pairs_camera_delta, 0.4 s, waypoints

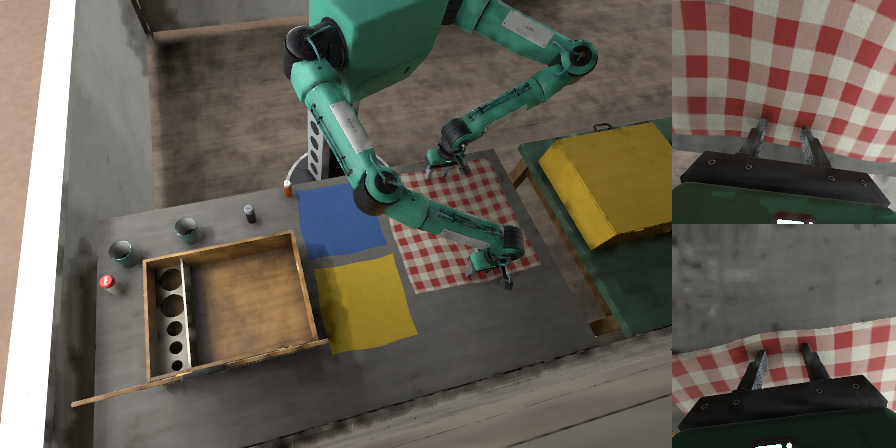R 430 143 1169, -6 45 89, -97 18 -16, 50. L 343 -170 1321, -6 46 89, -97 18 -16, 50. Base. Camera 1092, 6 -46 -89

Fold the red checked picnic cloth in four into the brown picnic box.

R: position x=+0 y=+2 z=+3 rotation rx=+0.1 ry=-0.1 rz=+0.1 grip=+1 | L: position x=+0 y=+2 z=+5 | base forward=+0 left=+0 turn_left=+0.0
